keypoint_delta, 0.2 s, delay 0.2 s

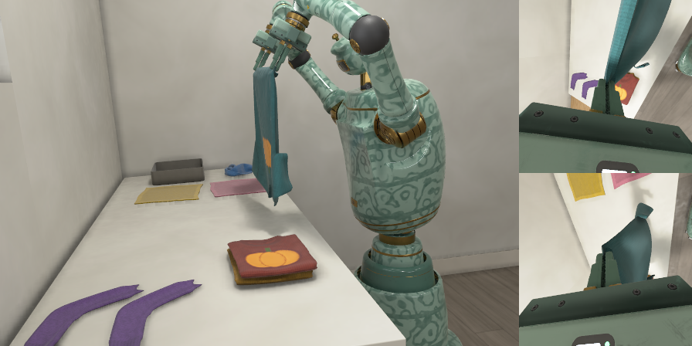R -5 -24 1645, -49 87 -6, 86 50 12, 3. L 47 -22 1326, -50 86 -8, 86 50 12, 3. Base. Camera 1282, -1 22 98, 100 6 0

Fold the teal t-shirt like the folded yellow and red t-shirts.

R500500500504502501496497500 L500500500496497499504502500 B500500500
